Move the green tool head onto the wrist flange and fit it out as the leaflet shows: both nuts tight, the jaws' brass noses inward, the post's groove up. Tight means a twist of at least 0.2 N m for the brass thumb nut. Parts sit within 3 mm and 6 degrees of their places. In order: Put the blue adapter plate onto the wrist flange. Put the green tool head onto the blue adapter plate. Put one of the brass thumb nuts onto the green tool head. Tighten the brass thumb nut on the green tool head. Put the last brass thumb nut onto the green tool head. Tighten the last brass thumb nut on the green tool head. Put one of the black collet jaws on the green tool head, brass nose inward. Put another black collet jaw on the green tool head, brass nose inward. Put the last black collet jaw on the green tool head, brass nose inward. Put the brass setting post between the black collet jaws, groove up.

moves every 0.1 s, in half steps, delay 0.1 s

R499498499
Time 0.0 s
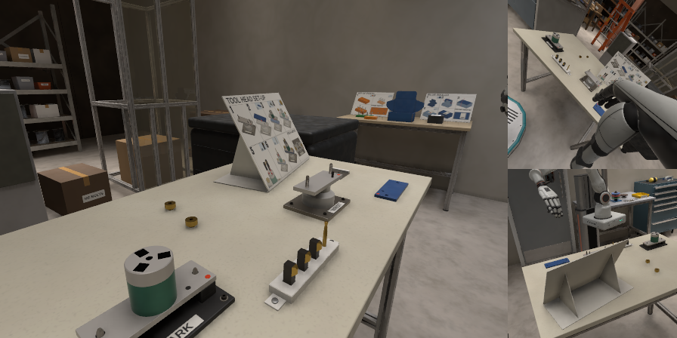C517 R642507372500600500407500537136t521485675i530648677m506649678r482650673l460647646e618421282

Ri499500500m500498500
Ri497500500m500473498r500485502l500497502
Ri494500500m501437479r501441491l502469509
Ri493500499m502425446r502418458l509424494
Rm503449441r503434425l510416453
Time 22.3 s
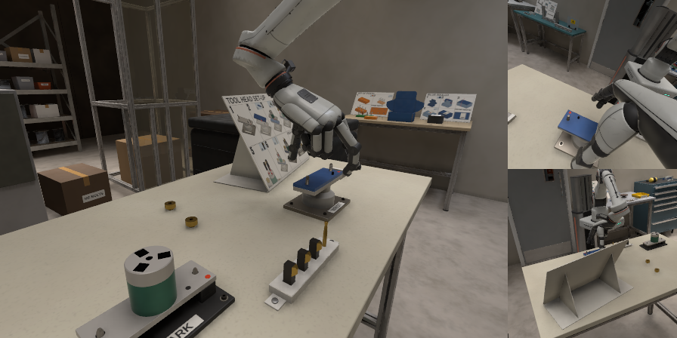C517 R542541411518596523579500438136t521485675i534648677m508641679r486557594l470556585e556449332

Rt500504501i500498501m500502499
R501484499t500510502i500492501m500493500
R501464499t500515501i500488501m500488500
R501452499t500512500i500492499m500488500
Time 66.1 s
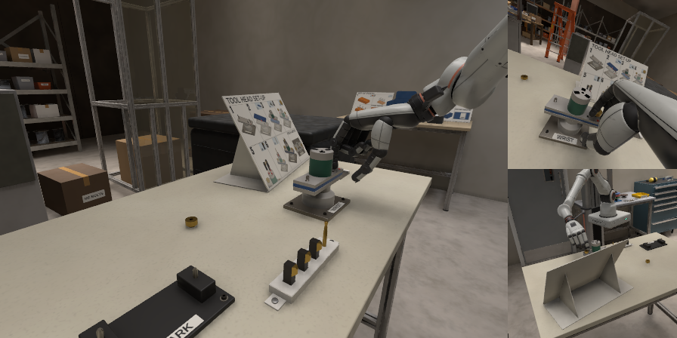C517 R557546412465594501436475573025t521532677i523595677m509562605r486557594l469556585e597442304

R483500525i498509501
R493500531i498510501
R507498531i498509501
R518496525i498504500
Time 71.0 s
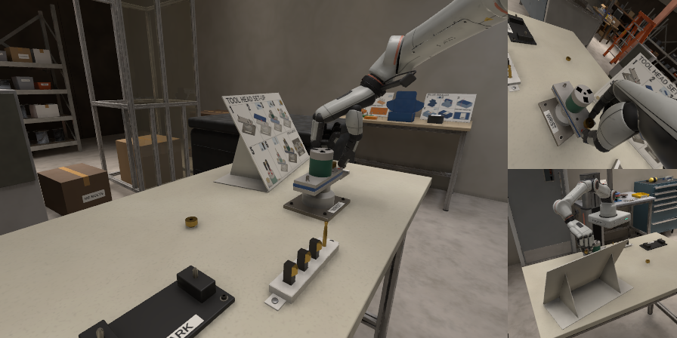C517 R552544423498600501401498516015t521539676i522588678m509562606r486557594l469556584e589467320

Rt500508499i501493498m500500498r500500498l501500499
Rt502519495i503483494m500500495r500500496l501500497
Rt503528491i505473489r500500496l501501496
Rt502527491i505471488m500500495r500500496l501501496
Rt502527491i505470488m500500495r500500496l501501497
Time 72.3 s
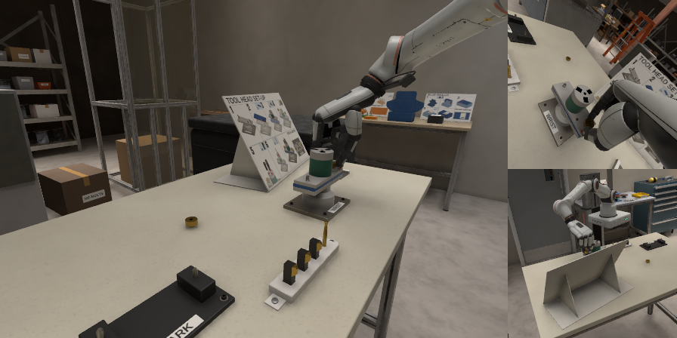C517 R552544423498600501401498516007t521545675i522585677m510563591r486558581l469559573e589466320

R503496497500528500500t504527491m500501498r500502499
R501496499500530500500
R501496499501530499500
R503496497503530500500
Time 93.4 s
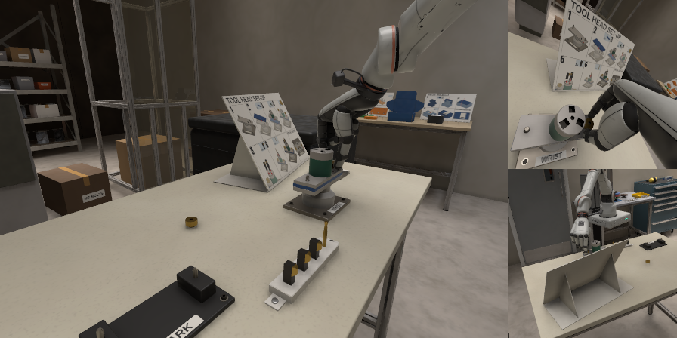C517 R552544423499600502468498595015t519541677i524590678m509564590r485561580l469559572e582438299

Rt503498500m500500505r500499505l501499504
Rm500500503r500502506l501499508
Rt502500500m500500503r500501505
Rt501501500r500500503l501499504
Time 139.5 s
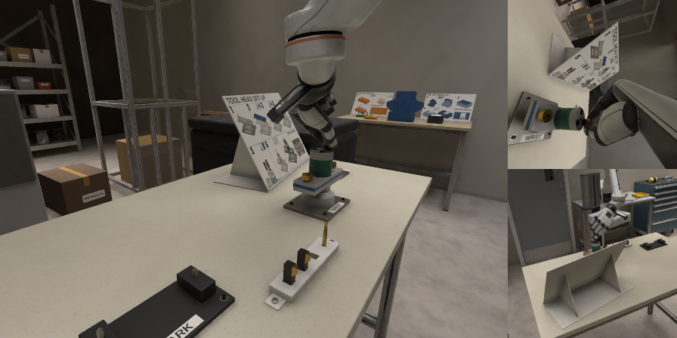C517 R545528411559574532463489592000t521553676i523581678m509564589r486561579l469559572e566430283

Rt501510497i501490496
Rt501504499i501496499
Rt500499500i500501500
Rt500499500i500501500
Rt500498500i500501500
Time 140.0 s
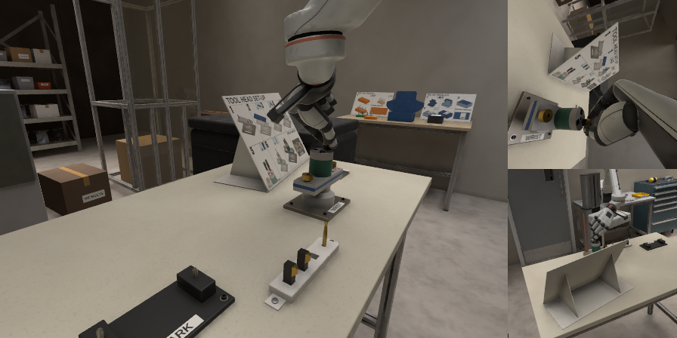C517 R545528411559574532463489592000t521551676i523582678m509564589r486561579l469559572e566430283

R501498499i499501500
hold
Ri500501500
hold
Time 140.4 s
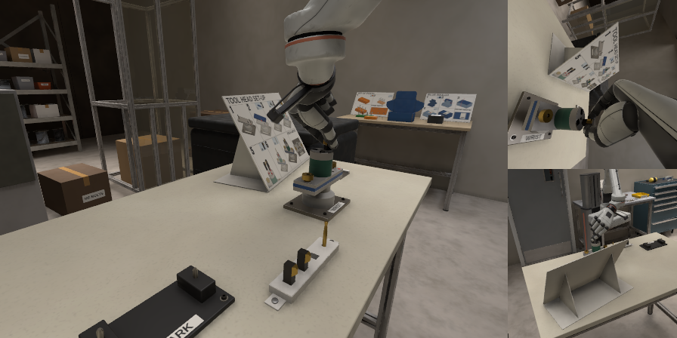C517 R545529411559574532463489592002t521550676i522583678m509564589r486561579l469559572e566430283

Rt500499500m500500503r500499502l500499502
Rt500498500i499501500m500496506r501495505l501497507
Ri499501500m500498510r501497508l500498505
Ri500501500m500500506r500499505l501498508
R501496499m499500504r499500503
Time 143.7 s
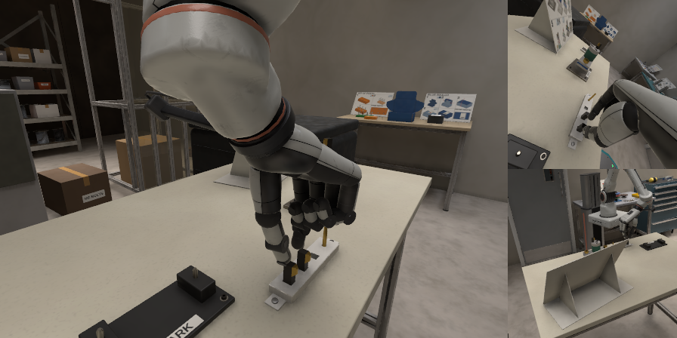C517 R514552336506600505566493574005t521547677i523586678m509562605r486557593l470555585e558424261

hold
R501516499
R501534499501500501500
R501540499
R503532500
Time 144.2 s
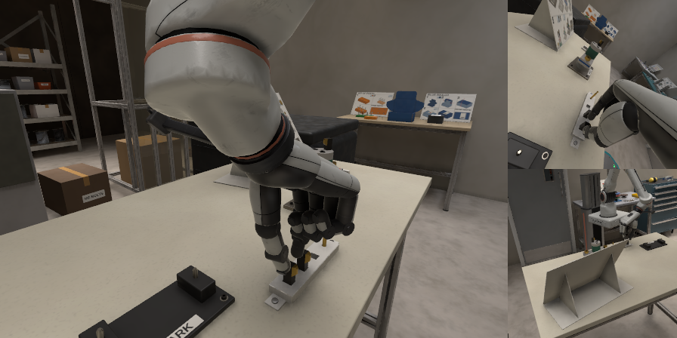C517 R514556336505600505566493574005t521547677i523586678m509562605r486557593l470555585e556425262

R503520500
hold
R501498499
hold
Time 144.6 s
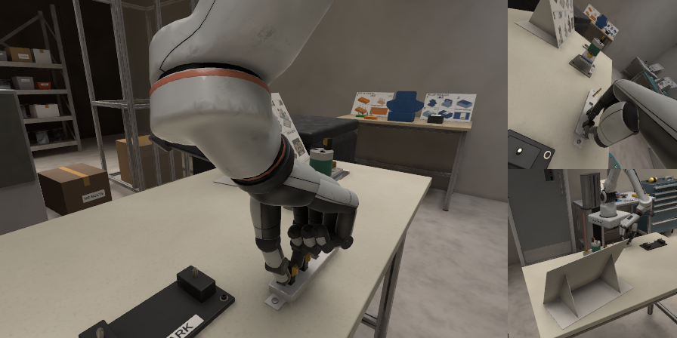C517 R514560336505600505566493574005t521547677i523585678m509562605r486557593l470555585e554426264

Rt501504500i500498500
Rt500506499i500496500
Rt500506499i500496500
Rt500505500i500495500
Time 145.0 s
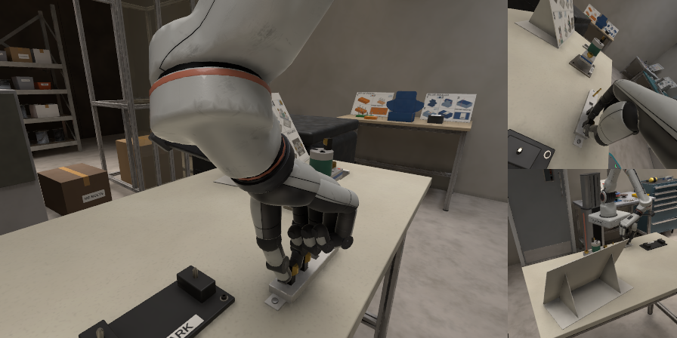C517 R514560336505600505566493574000t521551677i523583678m509562605r486557593l470555585e554426264

Rt500502499i500497499
Rt501508497i501492497m500500497r500500497l500500497
Rt501513495i502487495m500499495r500500496l501500496
Rt501514495i502487495m500500495r500500496l501501496
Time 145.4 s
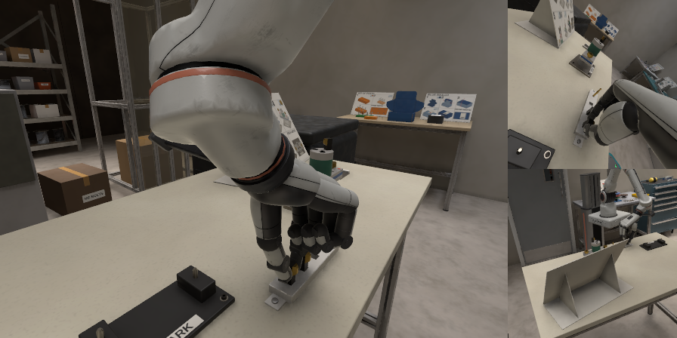C517 R514560336505600505566493574000t521552676i523581678m509562603r486557591l470556583e554426264

Rm500500495r500500496l501501496
Rt502514496m500500495r500500496l501501496
Ri502487496m500500496r500501496
Rm500500496r500501496l500501497
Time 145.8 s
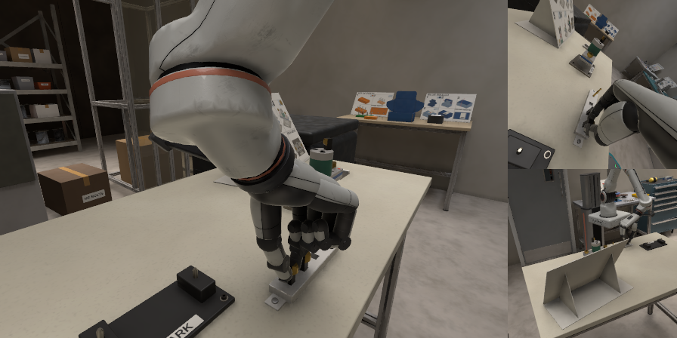C517 R514560336505600505566493574000t521553676i523581677m509562597r486557586l470557578e554426264

Rm500500496r500501496l500501497
R501496499m500500496r499501496l500501497
R501490499m500501496l500501497
R501482499r499502498
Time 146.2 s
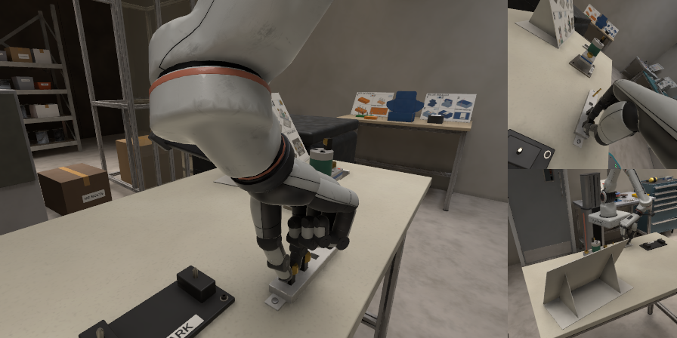C517 R514560336505600505566493574000t521553676i523581678m509562592r486558581l470558574e554426264

R501476499m500502498l500501499
R503470500
R501468501r500502499
R500468500
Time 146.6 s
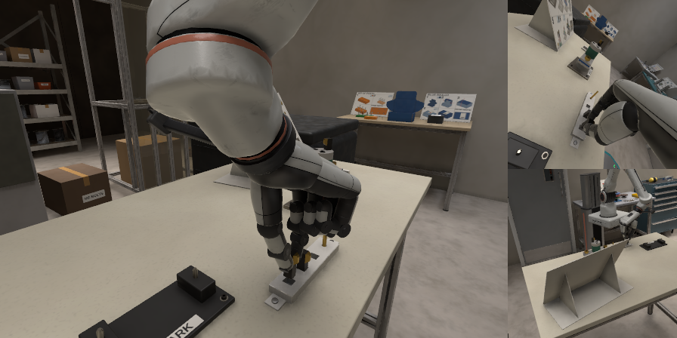C517 R515555336505600506566493574000t521553676i523581678m510564589r486560580l469559572e556425262

R501478499
hold
hold
hold
R503474503
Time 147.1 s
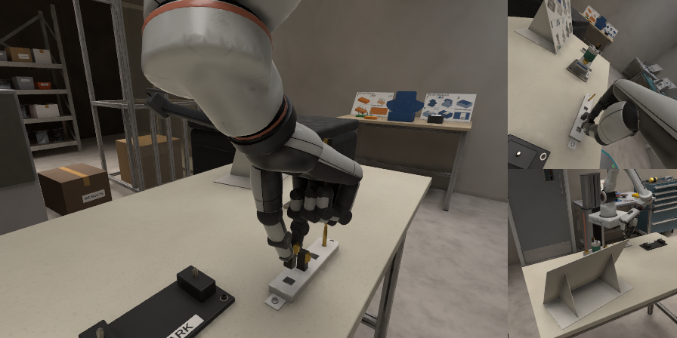C517 R514551336505600505566493574000t521553676i523581678m510564589r486561579l469559572e559423261

R507448507
R514424523
R519412544499500501500
R525412568
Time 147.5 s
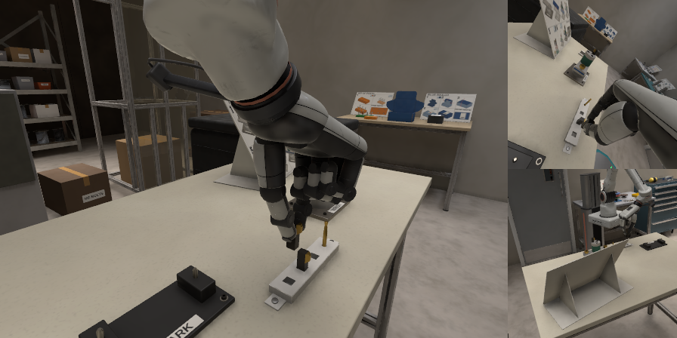C517 R516542338505600506566493574000t521553676i523581678m510564589r486561579l469559572e563421258

R530422583497500500500
R530434595
R530442600
R531454603
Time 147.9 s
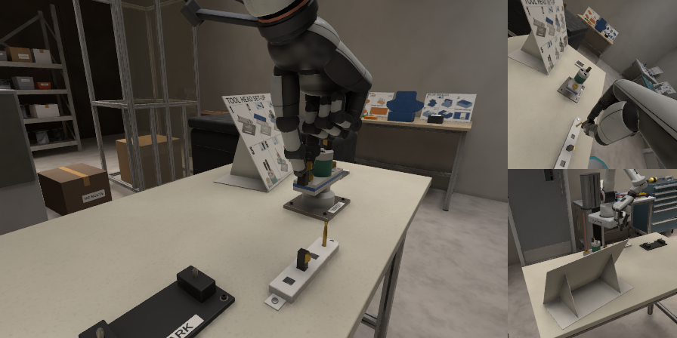C517 R522524356504600503566495575000t521553676i523581678m510564589r486561579l469559572e569420261

R531460612504500498500
R531470612
R531476615
R531486612506500500500
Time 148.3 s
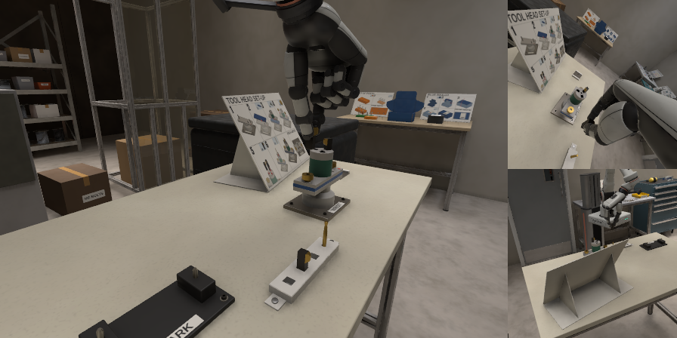C517 R529515380505600503566495575000t521553676i523581678m510564589r486561579l469559572e567424271

R531496615507500498500
R529510608
R526522594
R517532559
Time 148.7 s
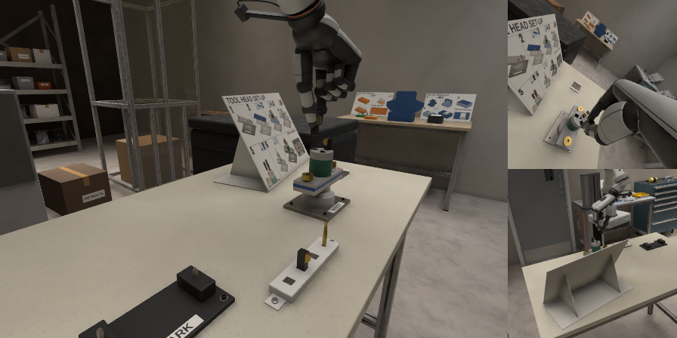C517 R536514404506600504566493575000t521553676i523581678m510564589r486561579l469559572e564432286

R507532525506500500500
R500520506
hold
hold
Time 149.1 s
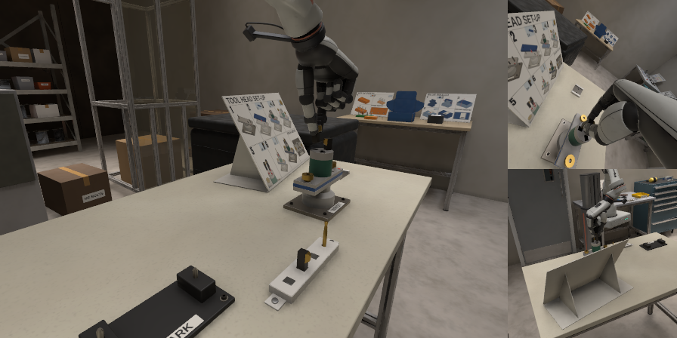C517 R538521413506600505566492574000t521553676i523581678m510564589r486561579l469559572e563438292

hold
hold
hold
R501496496
R500496494
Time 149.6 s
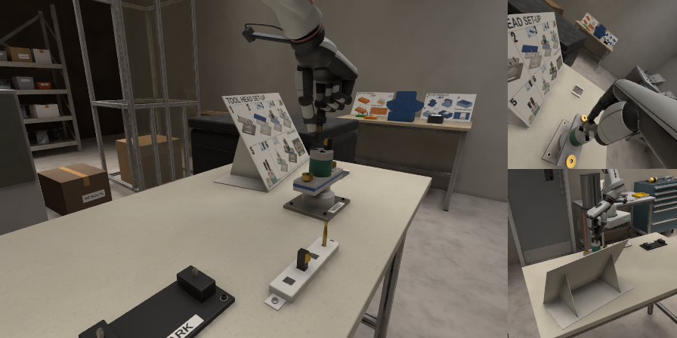C517 R538521413506600506566492574000t521553676i523581678m510564589r486561579l469559572e563437292

hold
hold
hold
R503500497
R503504497
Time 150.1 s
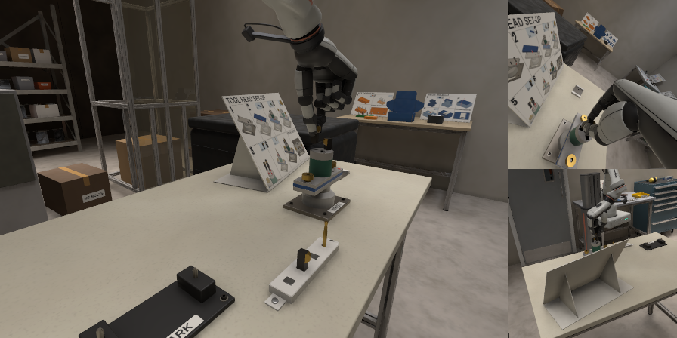C517 R538521413506600506566491574000t521553676i523581678m510564589r486561579l469559572e563437292

R504508498
R504508498
R503508497
R501506496
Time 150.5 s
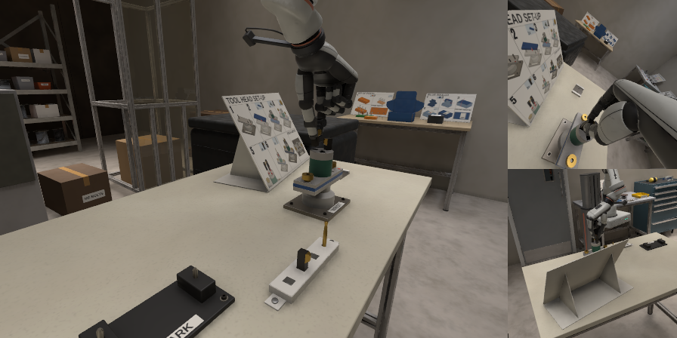C517 R538523413506600506566492574000t521553676i523581678m510564589r486561579l469559572e563437292

R501506496
R503508497
R501508499
R501508499
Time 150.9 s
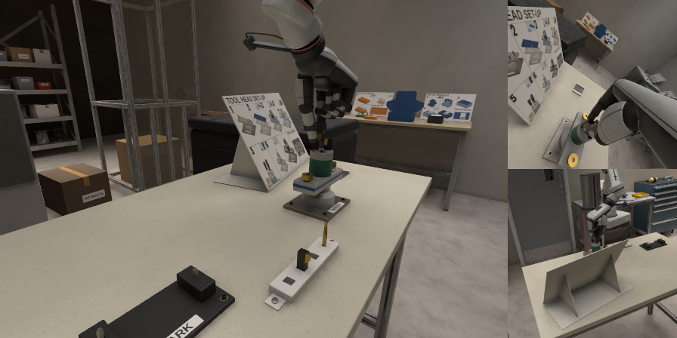C517 R538525413506600506566492574000t521553676i523581678m510564589r486561579l469559572e563438292

R500508497
R501508496
R501508496
R501508499
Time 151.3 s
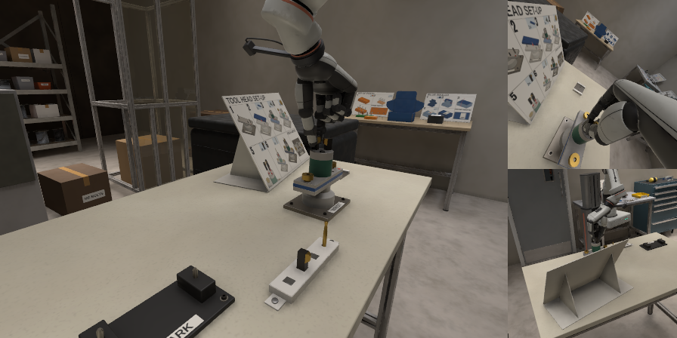C517 R538527413506600506566492574000t521553676i523581678m510564589r486561579l469559572e563438293

R501506499
R500498497
hold
R501498499
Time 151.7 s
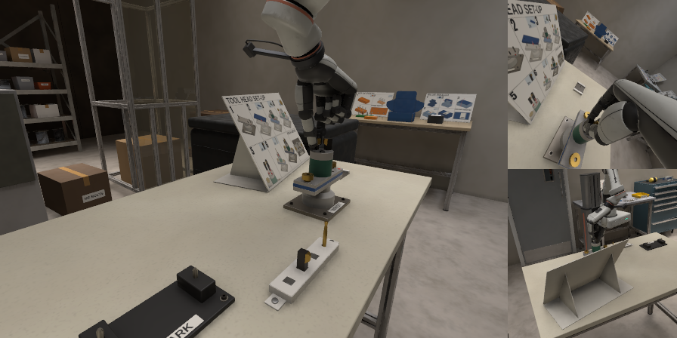C517 R538528413506600506566491574000t521553676i523581678m510564589r486561579l469559572e563438293

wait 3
Rt502511497i502488496
Rt501505499i501495499
Rt500499500i500501500
Ri500501500
Rt500499500i500502500
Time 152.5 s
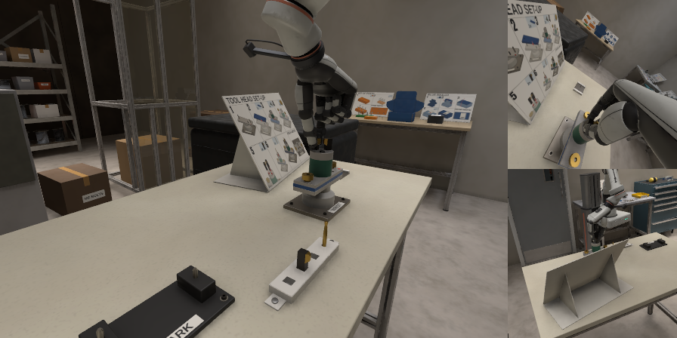C517 R538528413506600506566492574001t521552677i523582678m510564589r486561579l469559572e563438293

Rt500498500i499502500
R501498496i499502500
hold
Rt501498500i500501500m500501504r500499502l500499502
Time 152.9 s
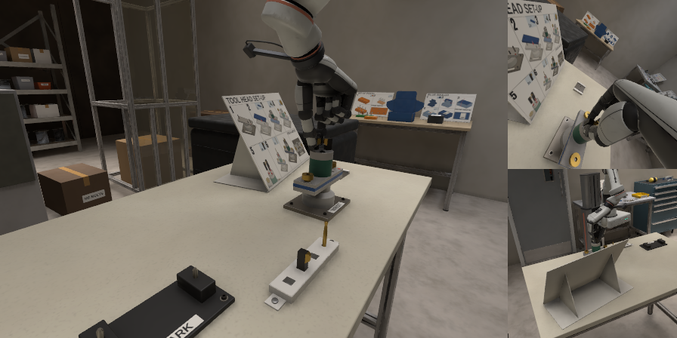C517 R538528413506600506566492574003t521550677i522584678m510564589r486561579l469559572e563438293

Ri500501500m500498509r500497509l501497507
Rm500495509r500498506l501498505
Rt500499500m499498508r500496506l501498508
Rm499502505r500497505l501499506
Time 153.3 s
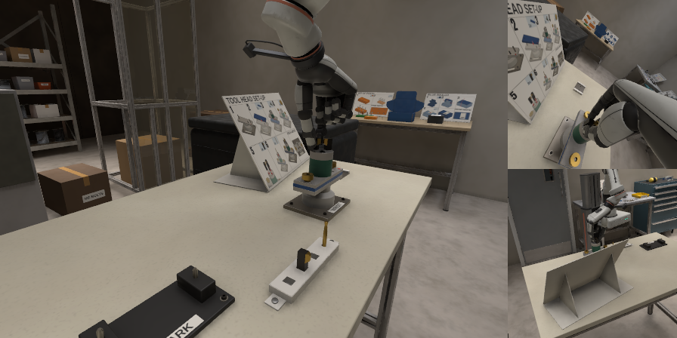C517 R538528413506600506566492574004t522548677i522585678m510561599r486558586l469557578e563438293

Rm499502505l501499504
Rm500500503r500500503l500500502
R501496499r500501502l500500501
R500480497m500499501r500501502
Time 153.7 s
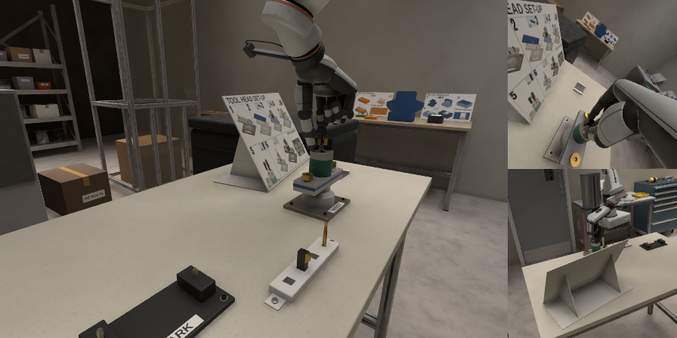C517 R538528413506600506566492574005t521547676i522585678m509562605r486556592l469555584e563438293

R501462493r500501502
R494452465
R485456433
R477470406
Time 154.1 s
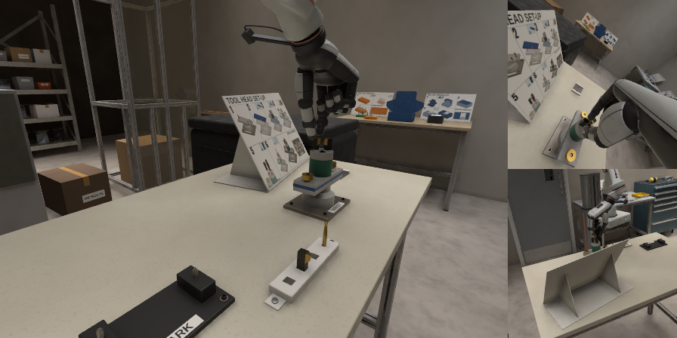C517 R537521408506600506566492575005t521547676i522585678m509562605r486557594l470556584e563436290

R475488394
R476506389
R475516388
R476526392
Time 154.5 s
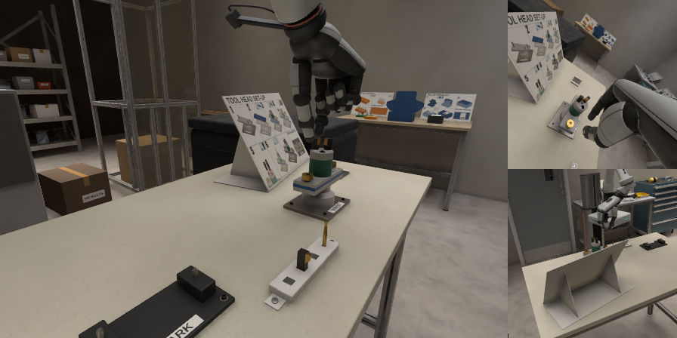C517 R531519386506600507566491574005t521547676i522585678m509562605r486557594l470556584e566426275

R476534392
R477542398
R478550402
R480562409
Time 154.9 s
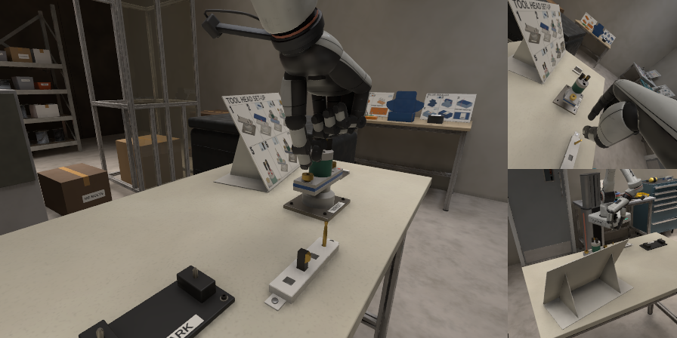C517 R525527363506600508566490574005t521547676i522585678m509562605r486557594l470556584e568421265

R482572413
R484574431
R489576447496500502500
R496562469
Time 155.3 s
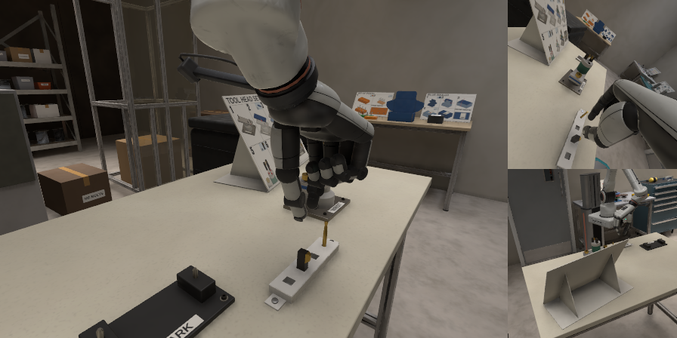C517 R521543347506600507566491574005t521547677i522585678m509562605r486557594l470556584e564421261

R499546486
R501526496
hold
hold
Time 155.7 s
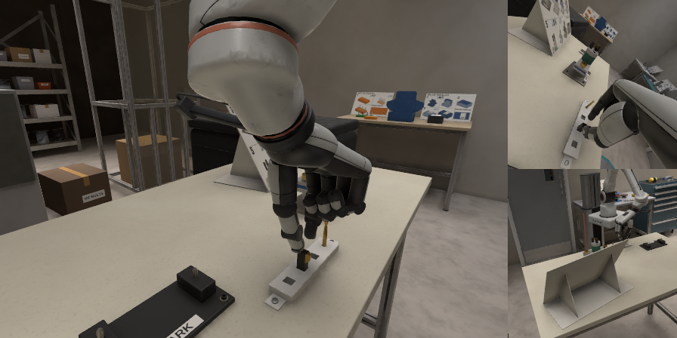C517 R520552344506600506566492575005t521547677i522585678m509562605r486557594l470556584e560424264

hold
hold
R501498501
hold
R501500501
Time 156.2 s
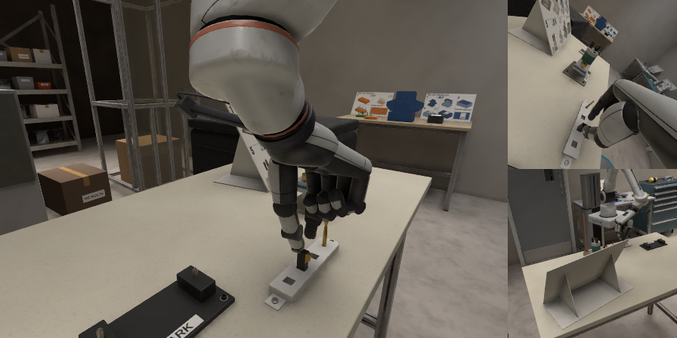C517 R521552344505600506566492575005t521547676i522585678m509562605r486557594l470556584e560423264

hold
hold
hold
R501516499500498500500
R501532499
